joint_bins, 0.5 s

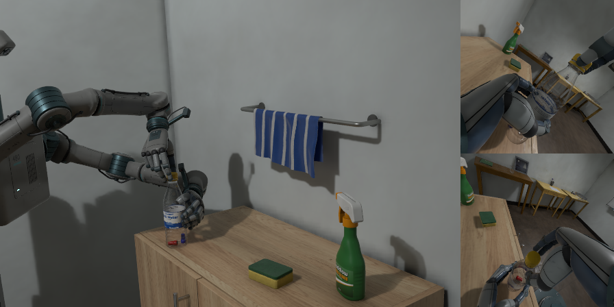R joints 126 -7 62 65 56 137 -78, 556 23 213, 24 -1 -97, -4 -100 0, 43, tips 15 18 122, 23 77 123, 6 77 123, -9 31 78, -18 32 69. L joints 54 42 118 77 127 65 157, 560 26 92, -52 -82 -23, -85 53 -1, 55, tips 16 -15 122, 21 -87 123, 4 -84 123, -13 -84 120, -28 -84 106. Torso joints 722. Camera 946 -1312 561, -16 97 -21, 99 15 -5

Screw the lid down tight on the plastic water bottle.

129 182 154 206 114 56 111 118 128 128 128 128 128 128 128 128 128 128 128 128 128 128 128 128 128 128 128 128 128 128 111 128 128 128 128 128 128 128 128 128 128 128 128 128 128 128 128
